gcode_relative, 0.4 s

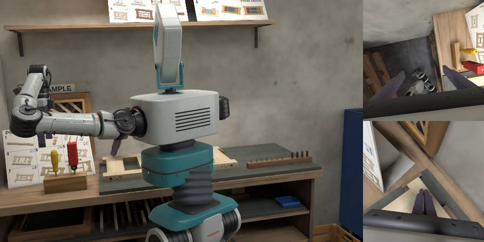R 722 -61 76, 42 15 -89, 34 -94 0, 4. L 330 419 306, 0 0 -100, 88 -47 0, 128. Base. Camera -1072 835 620, 78 -60 -19, -62 -79 -4

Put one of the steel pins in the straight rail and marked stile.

T1 G91 G1 X0.0 Y0.0 Z0.0 A0.0 B0.0 C0.0 S17.4
